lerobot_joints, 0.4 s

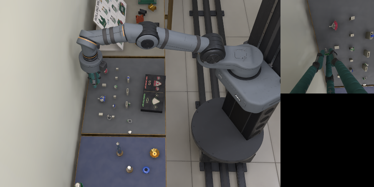R joints 33 -8 62 39 -27 91 -147, 661 -311 42, 4 -2 -100, -100 -8 -4, 19. Torso joints 624. Base. Camera 861 611 1345, -23 -49 -84, -88 47 -3
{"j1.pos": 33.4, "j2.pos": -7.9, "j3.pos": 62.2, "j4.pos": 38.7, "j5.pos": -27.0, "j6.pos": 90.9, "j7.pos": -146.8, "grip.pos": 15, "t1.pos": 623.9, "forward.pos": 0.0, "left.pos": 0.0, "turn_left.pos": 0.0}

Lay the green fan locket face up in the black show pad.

{"j1.pos": 48.7, "j2.pos": -29.6, "j3.pos": 46.0, "j4.pos": 66.7, "j5.pos": -20.1, "j6.pos": 69.3, "j7.pos": -120.5, "grip.pos": 11, "t1.pos": 623.6, "forward.pos": -0.1, "left.pos": -0.2, "turn_left.pos": 0.0}
